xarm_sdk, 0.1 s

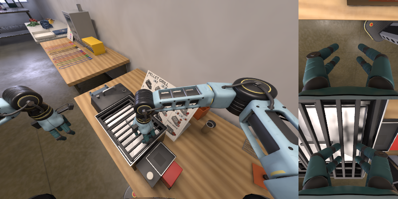R 342 32 190, -6 6 -100, -72 -70 0, 33, tips 19 -24 130, 19 25 131, -19 25 131, -19 -24 131. L 352 392 209, 0 0 -100, -72 -70 0, 44, tips 19 30 131, 19 -30 131, -19 -30 131, -19 30 131. Base. Head 0 47. Camera 133 2 661, 68 0 -73, 0 -100 0
right.set_servo_cartesian([341.5, 31.7, 190.1, -179.8, 4.8, -45.8])
right.set_gripper_position(251)
right.move_thumb(18.8, -23.9, 130.2)
right.move_index(18.6, 25.3, 130.6)
right.move_middle(-18.6, 25.1, 130.6)
right.move_ring(-18.6, -24.0, 130.8)
left.set_servo_cartesian([352.1, 391.6, 209.3, 179.9, -0.2, -45.9])
left.set_gripper_position(335)
left.move_thumb(18.7, 30.3, 130.7)
left.move_index(18.6, -29.9, 130.7)
left.move_middle(-18.6, -30.2, 130.9)
left.move_ring(-18.6, 30.0, 131.1)
base.move(0.0, 0.0, 0.0)
head.move(0.0, 47.0)

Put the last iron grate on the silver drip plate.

right.set_servo_cartesian([342.6, 30.7, 184.6, -179.8, 4.8, -45.8])
right.set_gripper_position(139)
right.move_thumb(18.7, -5.3, 123.6)
right.move_index(18.6, -5.9, 117.0)
right.move_middle(-18.6, -6.1, 116.9)
right.move_ring(-18.6, 6.7, 117.1)
left.set_servo_cartesian([352.0, 391.5, 209.4, 179.9, -0.2, -45.9])
left.set_gripper_position(339)
left.move_thumb(18.7, 29.8, 130.8)
left.move_index(18.6, -30.2, 130.8)
left.move_ring(-18.6, 29.9, 131.1)
